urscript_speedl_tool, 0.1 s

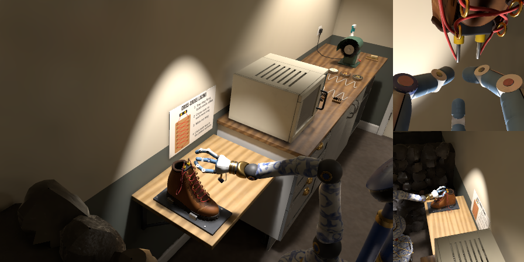R 52 965 1250, -96 0 29, -25 -48 -84, 30, tips 0 -14 146, 12 7 146, -35 20 147. Base. Camera 2038, 3 54 84, 100 -5 0

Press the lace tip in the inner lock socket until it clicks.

speedl(in_tool([-0.005, 0.008, 0.000, 0.03, 0.04, 0.13]), a=5)
rq_move(202)
set_thumb([0.000, 0.000, 0.000])
set_index([0.000, 0.000, 0.000])
set_middle([0.000, 0.000, 0.000])
set_base([0.000, 0.000, 0.00])
